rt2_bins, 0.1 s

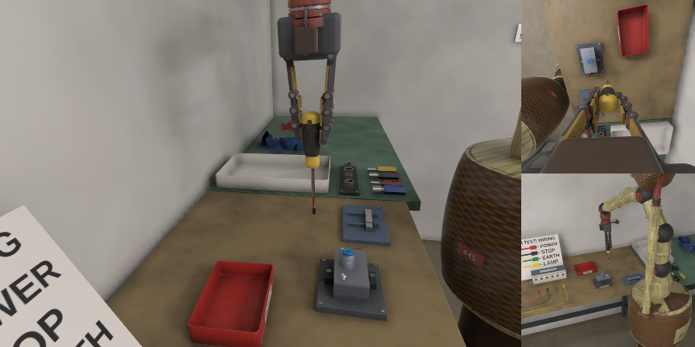R 533 -68 276, -5 -5 -100, 86 -52 -2, 31. Camera 753 448 412, -22 -91 -36, -97 25 -4

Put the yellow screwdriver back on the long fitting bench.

0 129 109 126 125 129 103 255
